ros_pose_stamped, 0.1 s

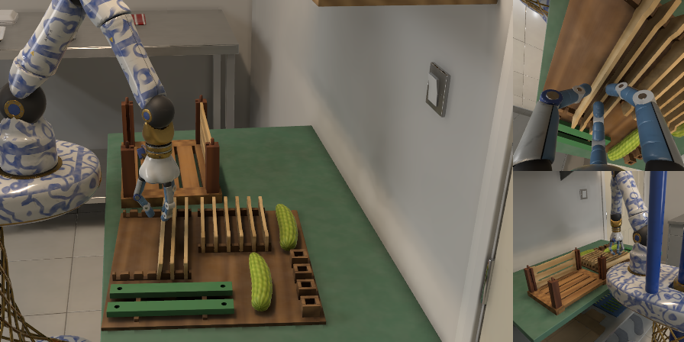R 376 -199 102, -1 0 -100, 100 -8 -1, 26, tips 0 -21 147, 18 11 147, -18 10 147. Base. Camera 345 -1760 956, 15 89 -43, 99 -15 2
pose: {position: {x: 0.3763, y: -0.1989, z: 0.1017}, orientation: {x: -0.736, y: -0.677, z: 0.003, w: 0.004}}
gripper: {position: 0.0258}
thumb: {thumb_x: 0.0000, thumb_y: -0.0211, thumb_z: 0.1468}
index: {index_x: 0.0180, index_y: 0.0107, index_z: 0.1466}
middle: {middle_x: -0.0178, middle_y: 0.0104, middle_z: 0.1465}
base: {forward: 0.0000, left: 0.0000, turn_left: 0.000}

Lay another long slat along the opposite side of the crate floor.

pose: {position: {x: 0.3773, y: -0.1987, z: 0.0977}, orientation: {x: -0.736, y: -0.677, z: 0.003, w: 0.004}}
thumb: {thumb_x: 0.0000, thumb_y: -0.0210, thumb_z: 0.1468}
index: {index_x: 0.0177, index_y: 0.0104, index_z: 0.1465}
middle: {middle_x: -0.0177, middle_y: 0.0107, middle_z: 0.1467}
base: {forward: 0.0000, left: 0.0001, turn_left: 0.000}
